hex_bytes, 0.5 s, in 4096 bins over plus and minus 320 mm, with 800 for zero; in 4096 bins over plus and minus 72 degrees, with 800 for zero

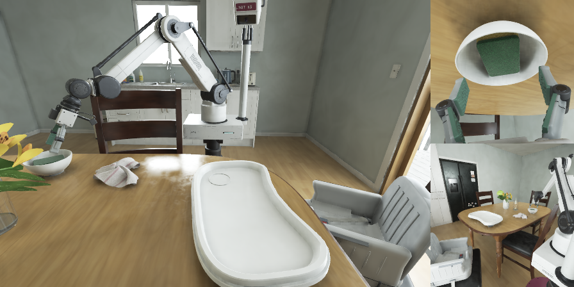R -627 298 698, -38 85 -37, 69 0 -72, 98. Camera 1163, 1 37 93, 100 -2 0

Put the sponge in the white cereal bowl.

820802613800800800006
